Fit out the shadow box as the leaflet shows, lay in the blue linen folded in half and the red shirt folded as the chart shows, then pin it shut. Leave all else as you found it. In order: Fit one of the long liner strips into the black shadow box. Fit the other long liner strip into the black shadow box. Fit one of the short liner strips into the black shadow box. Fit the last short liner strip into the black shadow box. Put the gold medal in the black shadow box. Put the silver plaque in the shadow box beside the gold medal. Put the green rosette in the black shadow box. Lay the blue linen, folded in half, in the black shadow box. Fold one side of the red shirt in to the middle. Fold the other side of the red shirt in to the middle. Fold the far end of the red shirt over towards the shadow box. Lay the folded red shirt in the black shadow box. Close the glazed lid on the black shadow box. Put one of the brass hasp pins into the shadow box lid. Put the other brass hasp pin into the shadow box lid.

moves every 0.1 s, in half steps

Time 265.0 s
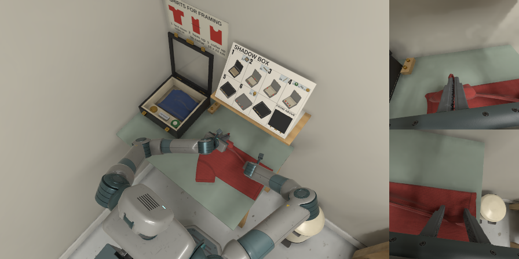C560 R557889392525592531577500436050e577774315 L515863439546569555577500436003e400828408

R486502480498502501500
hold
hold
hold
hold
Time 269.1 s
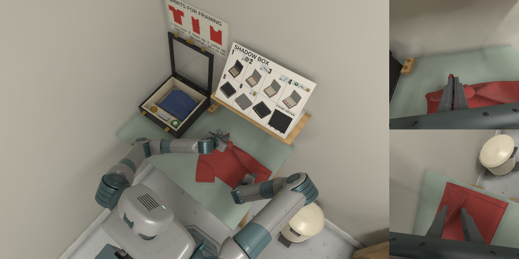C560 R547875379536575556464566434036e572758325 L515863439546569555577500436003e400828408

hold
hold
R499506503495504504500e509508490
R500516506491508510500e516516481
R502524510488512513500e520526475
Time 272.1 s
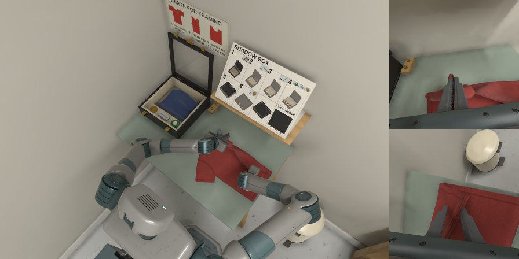C560 R552886387531585542449552432036e579776312 L515863439546569555577500436003e400828408

R499502496501500497494
R496502495
R499502496500500500494
R497502497
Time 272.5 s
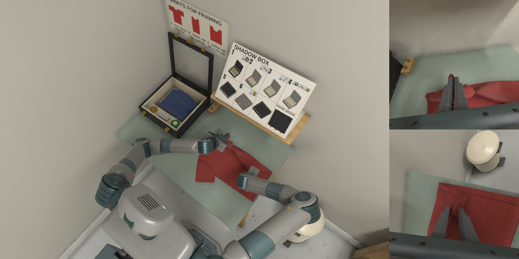C560 R551887387532585542449553432024e578777313 L515863439546569555577500436003e400828408

R499502496500500500494
R498502494
R498502494500500500494
R498502494
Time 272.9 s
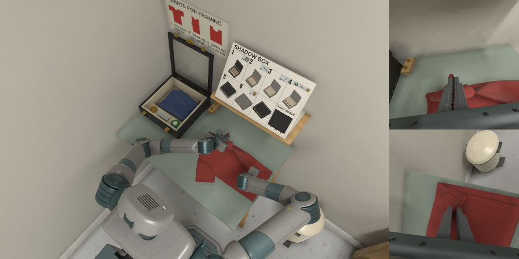C560 R551887386532585542449553432012e578777312 L515863439546569555577500436003e400828408

R497502497500500500496
R497504497
hold
R499502496
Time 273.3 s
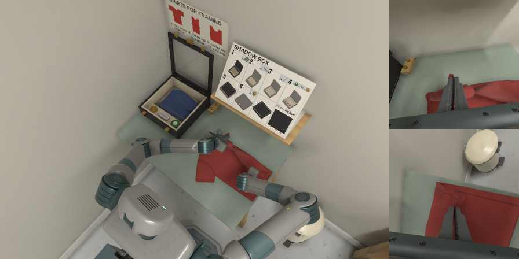C560 R551888386532585542449553432006e578778312 L515863439546569555577500436003e400828408

hold
R499498498500500500495
hold
hold
R499498498
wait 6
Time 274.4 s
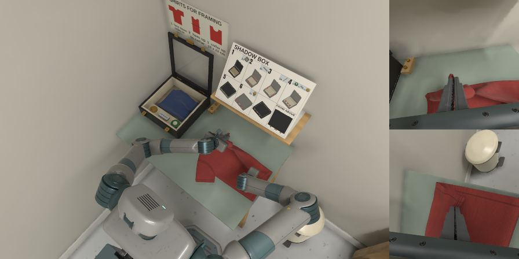C560 R551888386532585542449552432002e578778312 L515863439546569555577500436003e400828408

R504482505 L503496503
R508466510 L507494508
R513452517 L511492511
R515452516 L511490511
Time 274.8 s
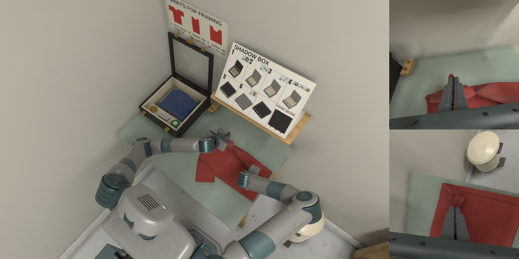C560 R552883388532585542449552432002e579775312 L516863440546570555577500436003e401828408

R515454518e507458502 L511490513
R516456520e505462502 L512490515
R519460523e503466503 L513492517
R521466526e501472504 L513494518501502502500
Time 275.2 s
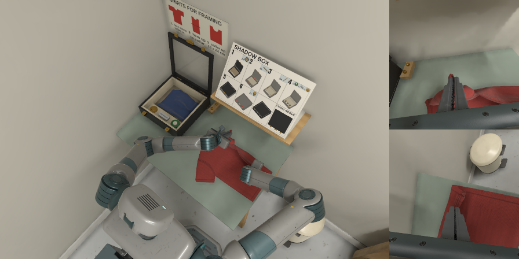C560 R556876392532585542449552432002e580769312 L519861443546570555577500436003e403826409

R525470531e498474507 L516494520
R528476534e495478510 L519492521
R529480536e492484514 L521492522
R531484537e493488511 L522494524
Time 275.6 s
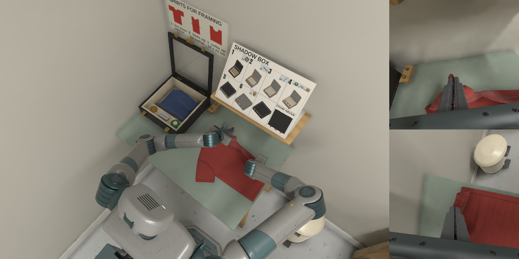C560 R561872398532585542449552432002e579764314 L522861447546570555576501436003e406824410

R529488536e490494514 L521498526
R529494536e492498512 L521502526
R529502536e489506515 L521506526
R529510536e486512518 L523512528
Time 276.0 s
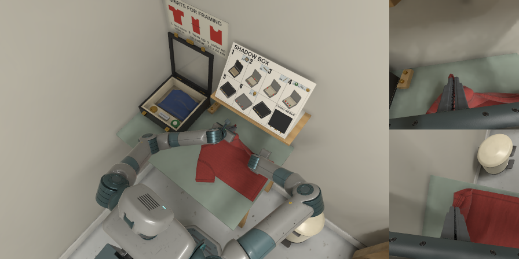C560 R566872405532585542449552432002e578763316 L526862452546570555577501436003e410823411

R528516534e487516516 L524512529
R530520534e484520519 L524514529
R528522534e482524520 L524516529
R527520532e482524520 L523514528
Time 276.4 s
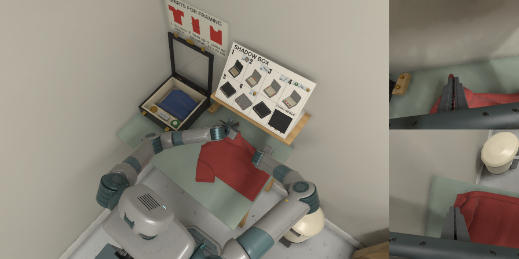C560 R572875411532585542449552432002e576766319 L531865458546570555576500436003e415822411

R519514521502500499500e486516514 L515510518
Re492510507
hold
hold
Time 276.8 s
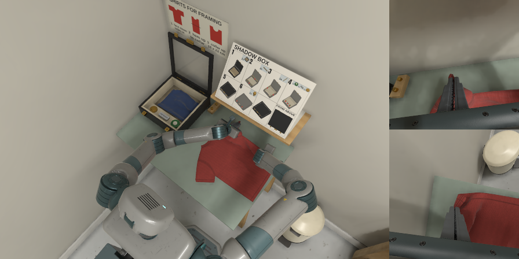C560 R573877413532585542449553432002e574768321 L532866460546570555576501436003e417822410

hold
hold
hold
R495498493 L495500491
R491498488 L488500485
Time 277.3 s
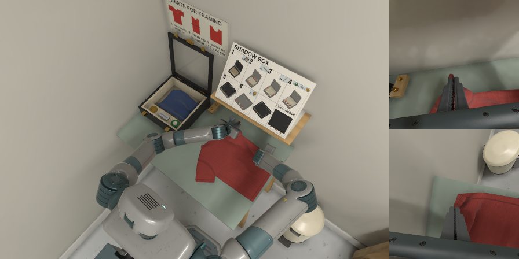C560 R573877413532585542449553432002e574768320 L532866459546570555576500436003e417822410

R487500483 L481500479
R484500480 L477500474499498498500
R481504477498500501500 L477504472
R480504476 L475506469e480510497
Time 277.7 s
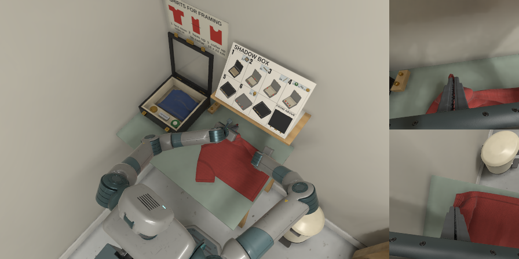C560 R570878410532585542449553432002e575768319 L528867455546569555577500436003e413824409

R477508472 L473514469
R478510470 L473518468
R478512470 L475522469
R479512472 L475524469
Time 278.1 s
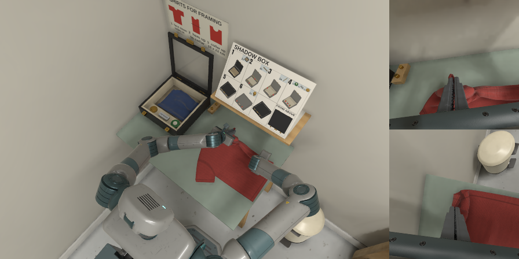C560 R567880405531585542449552432002e576769317 L524870450546570555577500436003e408826408

R479514474 L478528470
R481514477 L479528472
R484514480 L480528476
R488512485 L483526479
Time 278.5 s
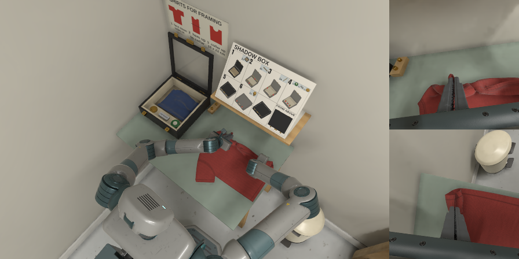C560 R564882402531585542449552432002e577772316 L520875445546570555577500436003e405830405

R491512486 L487522482
R492508490 L490518485
hold
R497502497 L496504495
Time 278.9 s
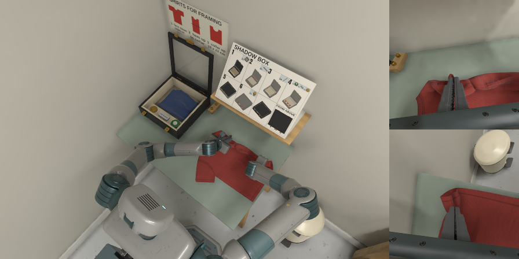C560 R563884400531585542449552432002e577773316 L519878443546570555577500436003e403832404

hold
hold
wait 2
R497496493 L494496496
R494496489e499496503 L490496491
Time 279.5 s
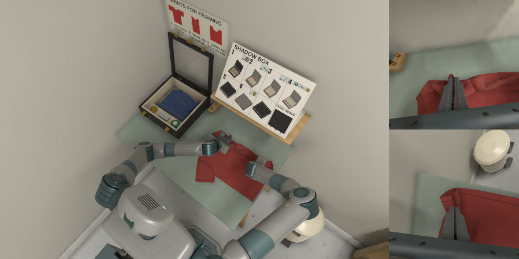C560 R562884400531585542449552432002e577774316 L518878443546570555577500436003e402832404

R492496484 L485496484
R489496483 L484496480
R488496479 L483496479
R490494478 L483496479e490500502
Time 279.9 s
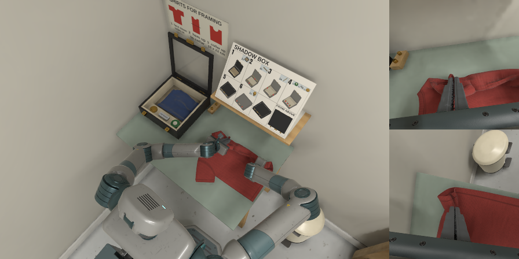C560 R561884398531585542449552432002e578773315 L516878440546569555577500436003e400833403

R490496480 L484496480
R492496484 L487496483
hold
hold
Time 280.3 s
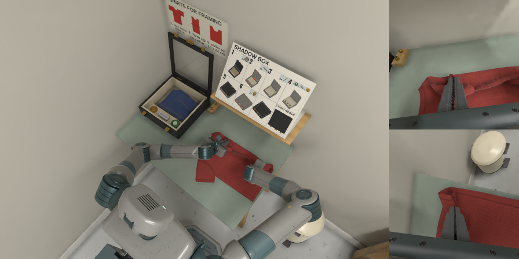C560 R559883395531585542449552432002e578773314 L514878438546570555577500436003e398833403

hold
hold
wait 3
R497498499503500501500
R497500497 L499500496496500506500
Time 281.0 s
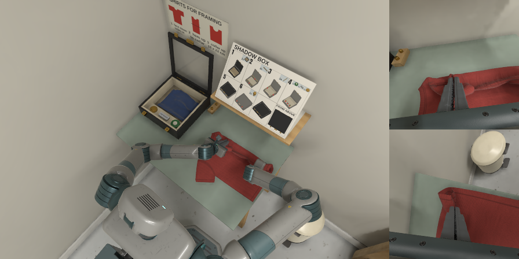C560 R559883395531585542449552432002e579773313 L514878438546570555577500436003e398833403

R496502495 L496502495487500511500
R496504495500500500500 L496504495479500519500
R498504494 L496504495474500521500
R496506495 L497504493472500523500
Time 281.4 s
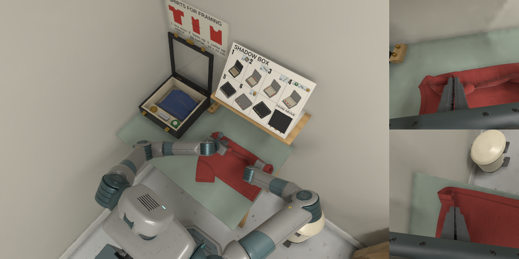C560 R559884394531585542449552432002e579774313 L513879437539579548577500436003e402830406

R496506495 L496506491472500523500
R495502493500500500511 L496504491476500520523
R495496493 L496498495482500513500
R493486492 L499490496488500509521
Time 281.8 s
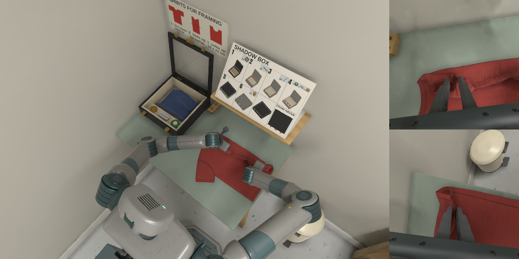C560 R558885394531585542449552432013e579775313 L513880436529589535577500436026e408826408

R489472487 L499480498
R486458486500496500505e507468497 L503472503
R483448489498492501500 L508464510
R483440500498484501504 L516458520500500500490
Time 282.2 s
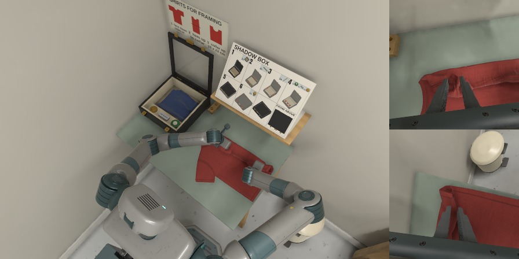C560 R556879392530585543450552431018e580770312 L513876437527590533577500436030e410824410

R480436510496476501500e513454489 L522454530
R480432516494470502504e516458481 L529450536500500500483
R479430517493468505500e513450484 L531446537
R484440515495474504500e505450496 L526456529
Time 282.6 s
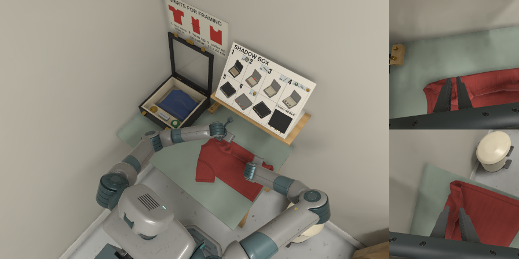C560 R553868394522587544461549422026e583762309 L518868443527590533577500436013e416819413

R488462509e502466499 L515472516
hold
R497496499500498500500
hold
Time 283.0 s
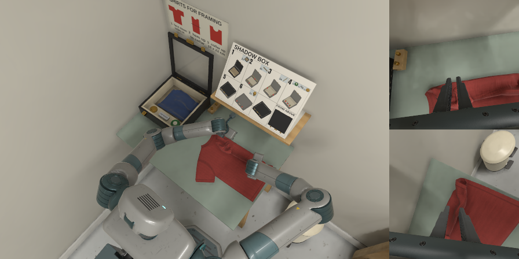C560 R552863396518588545466548419026e583757309 L520865445527590533577500436013e418817414

hold
R491500488500502500503 L499528498
R485500478499502498506 L501556497498500501497e506514487
R480500471499504498500 L500578496497500503500e510520481
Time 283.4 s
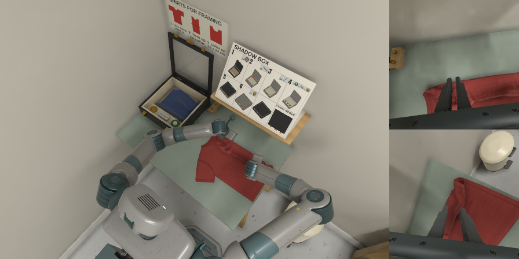C560 R550864394519588545466548419032e583758309 L520871445527591532577500436010e418818413

R482498470 L503576497e513520482
R480498469500504500500 L500566496
R480498469500504500503 L497556493
R480498469500504500500 L492542490498500501500
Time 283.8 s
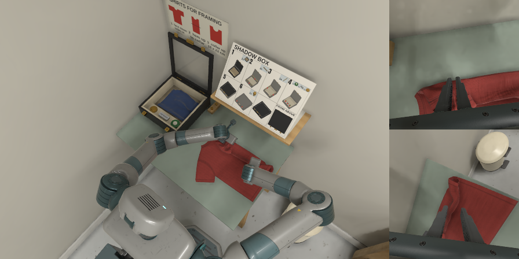C560 R547864388520588544464548420035e584759307 L521883444526591532577500436010e419822410

R478498470500504500500 L489532487
R478500470502506499500 L484520480493500505500
R477502468502506499500e498514501 L477512472490500508500
R477502468504508499500e497514503 L473504468488500509500
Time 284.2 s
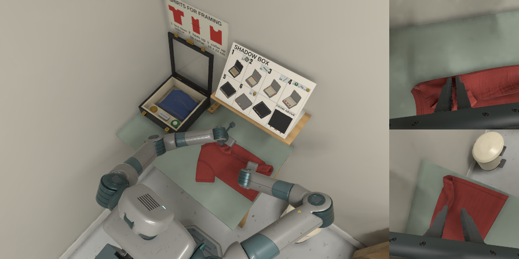C560 R544864383522587544461549422035e584761306 L518886441523593528577500436010e418824408

R479502467504508499503 L471500464488500509500
R476502466504508499500 L469500463487500511500
R477500468504508499500 L469498463487500511500
R477500468503508497500 L471500462487500511500
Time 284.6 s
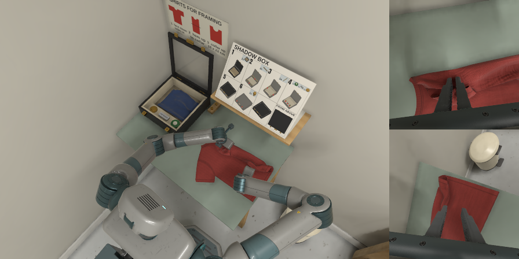C560 R540864378524586545458551425038e584764306 L513887435517596521577500436010e417824409

R476502466503508497500 L471500464488500509500
R476502466503508497500 L469500465490500508500
R476504466504508499500 L469500465
R476504466504508499500 L469500463497500503500
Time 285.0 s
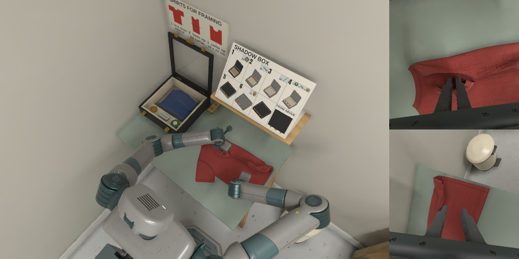C560 R536865372528585545455553428038e583769307 L508887429513598516577500436010e415825408

R477504468504508499500e491520510 L469500463
R476506466503508497500 L469500465
R477506468503508497500 L469500465
R476506466501508497500 L469502465
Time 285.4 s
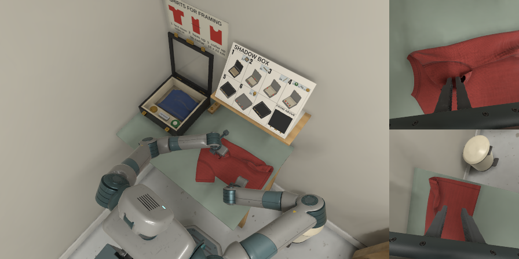C560 R532866367531583545453555431038e582773308 L502887422513598516577500436010e409827407

R477504468502508499500 L469498465e474506499
R476504466504506499500 L470492466e477502500
R478504465504506499500 L471482468
R478506465502506499500 L474464471
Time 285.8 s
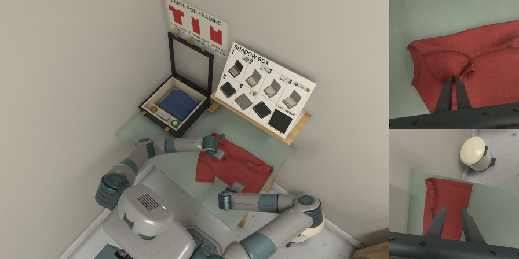C560 R528867361534582546450557434038e580778309 L497886417513598516577500436010e404828407

R481506467500508500500 L476448475
R481506467500508500500 L478438476
R482504468499508498500 L480438480
R488502479 L484456485
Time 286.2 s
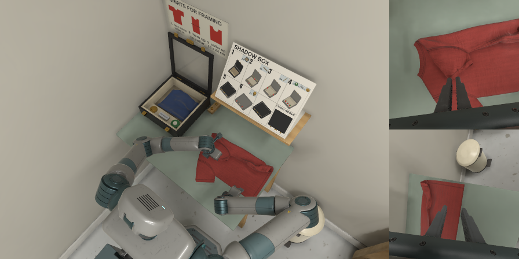C560 R525869356536583544447557436038e578783310 L493876413513598516577500436010e402827409

R492500490500502500500
hold
R499498498
hold
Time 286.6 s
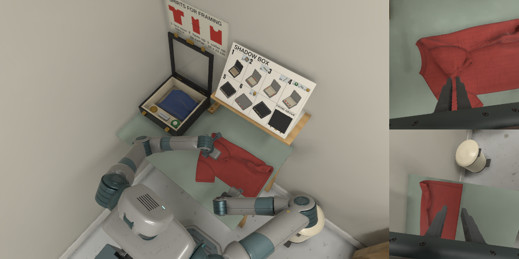C560 R524869355536583544447556437038e578784310 L493874413513598516577500436010e401826409

hold
L494498489500514500504
L486498480499530503509
L481498473499542503500
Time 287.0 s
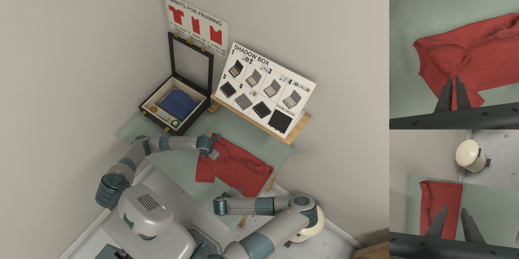C560 R525869355536583544447556437038e578784310 L491874411513598514570501428010e400826410

L480498469499546503513
L480498469499546503500
L480498469499546503517
L480500471499546503500
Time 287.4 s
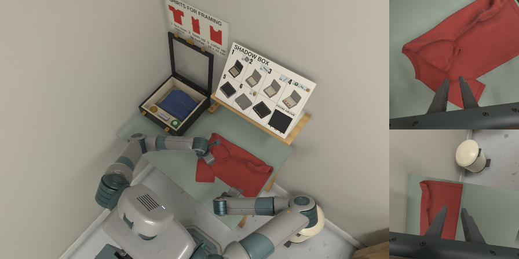C560 R524869355536583544447556437038e578784310 L488874406515598510547501412027e396823412

L480500471497544503505
L480498471497544503500
L480498471497544503504
L480498471499546503500
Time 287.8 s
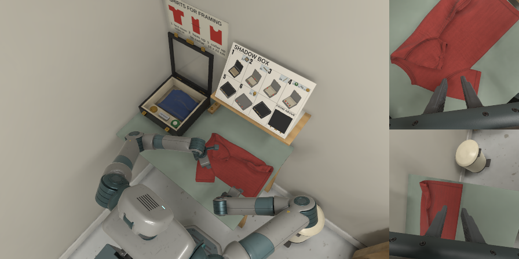C560 R524869355536583544447556437038e578784310 L485874401515599504521501402036e392821414

L480500471499546503504
L480502471500546504500
L481504473501544504503
L484508474502544506500
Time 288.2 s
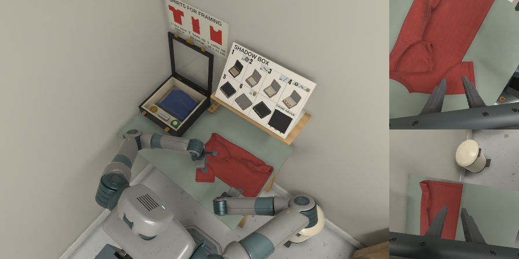C560 R524869355536583544447556437038e578784310 L481875397514599500494501400043e390819415

L485510478505544507503
L486512480505544509500
L486512480508544510503e517486511
L485512478508544510500
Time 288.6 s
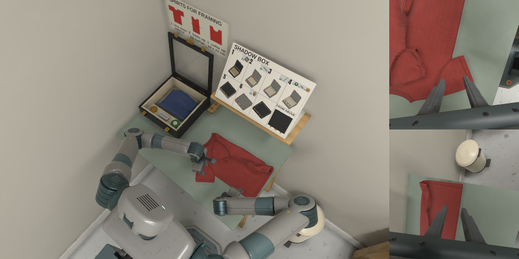C560 R524869355536583544447556437038e578784310 L479878393509600501467504406049e391817416

L486512480507544508503
L486514480505544509500
L486516480505542509500
L489522483504536509500
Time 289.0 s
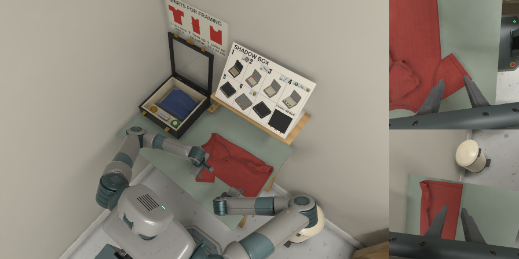C560 R524869355536583544447556437038e578784310 L476880390504600503443505418052e394815417

L492530486501524508500
L495540491496514506500
L495546493494506507500
L497534497
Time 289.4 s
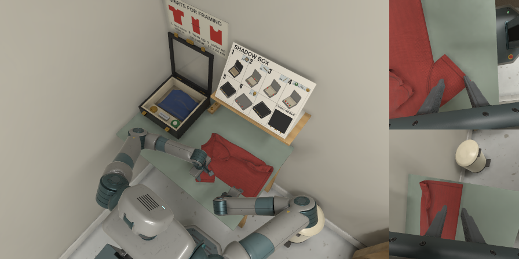C560 R524869355536583544447556437038e578784310 L476888389500600501436500423052e395817416

hold
hold
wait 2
L499500498
L499502498
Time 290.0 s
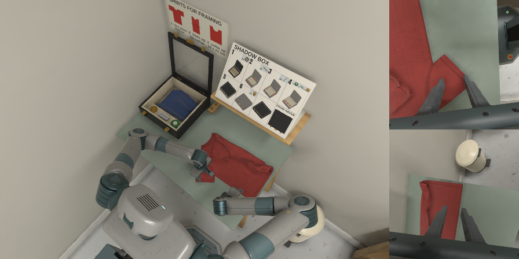C560 R524869355536583544447556437038e578784310 L476889389500600500436500423052e396818416

L499504498
L499504498500500500495
L500504500
L503504501500500500494
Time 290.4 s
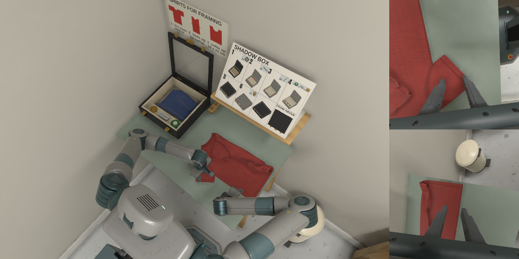C560 R524869355536583544447556437038e578784310 L476890389500600500436500423042e396818416

L503502503
L504502505500500500492
L505502507
L505504507500500500495
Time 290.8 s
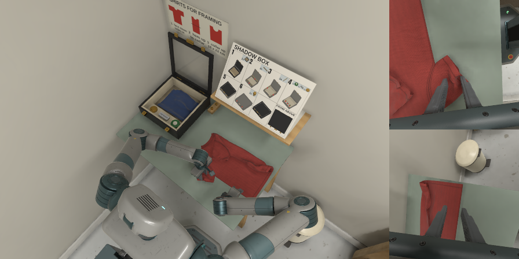C560 R524869355536583544447556437038e578784310 L477890390499600500436500423029e396818416

L505504507
L505502507502500499494
L507502508
L505502509502500499494
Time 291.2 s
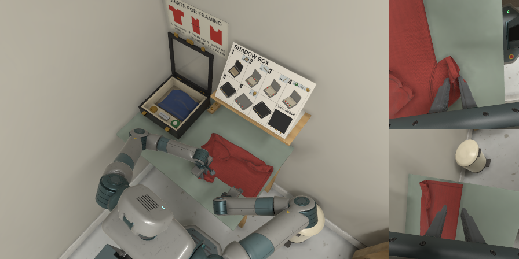C560 R524869355536583544447556437038e578784310 L478890391499600500436500423017e397818416

L505504509
L505504507500498500493
L505502509
L505502509502500499497
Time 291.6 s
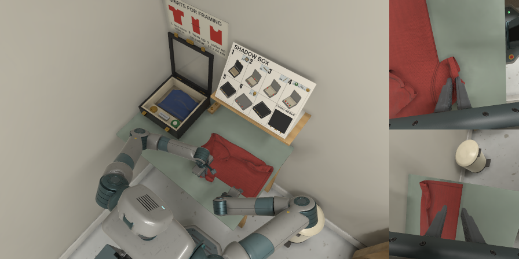C560 R524869355536583544447556437038e578784310 L478890392499600500436499423006e398818416

L505504509502500499500
L505504507502500499495
L505504507
L505502509
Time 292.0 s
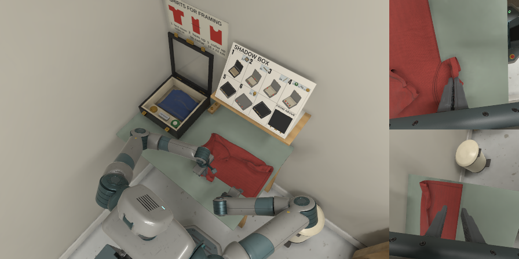C560 R524869355536583544447556437038e578784310 L479890393499600500436499423003e398817416

hold
L504504505
hold
hold
L500504500
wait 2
